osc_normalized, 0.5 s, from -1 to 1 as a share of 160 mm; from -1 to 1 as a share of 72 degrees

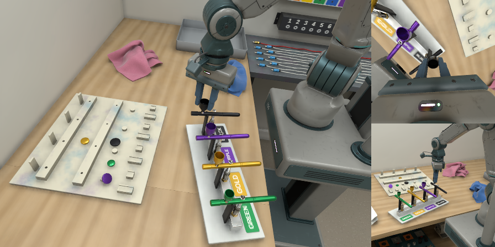R 417 152 940, 1 -1 -100, 93 -38 1, 27. Base. Camera 441 654 1341, 3 -72 -70, -99 -13 9

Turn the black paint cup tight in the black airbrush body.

[0.002, 0.001, 0.001, 0.004, -0.001, -0.694, 0.71, 0.000, 0.000, 0.000]
